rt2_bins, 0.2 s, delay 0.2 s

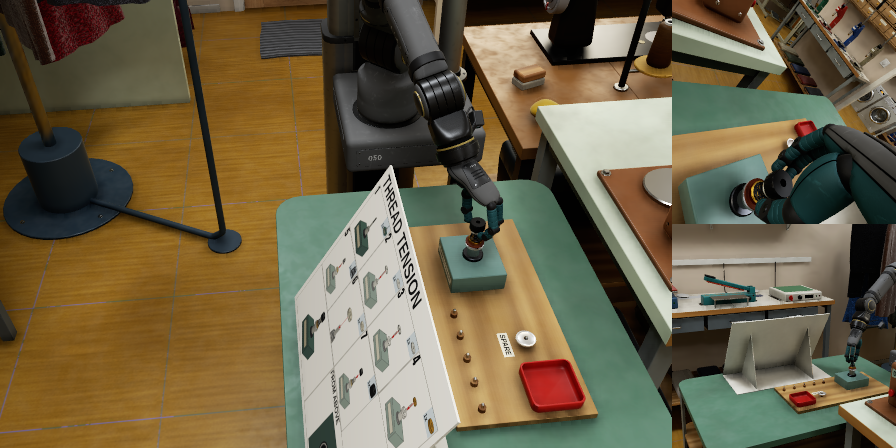R 510 69 116, -2 0 -100, 89 46 -2, 27, tips 14 18 104, 20 58 105, 4 58 105. Base. Camera 1277 -230 840, -74 7 -67, 11 99 -2

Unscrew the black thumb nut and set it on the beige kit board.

0 128 128 129 128 129 73 162 127 128 128 128 128 128 129 128 128 128 128 128
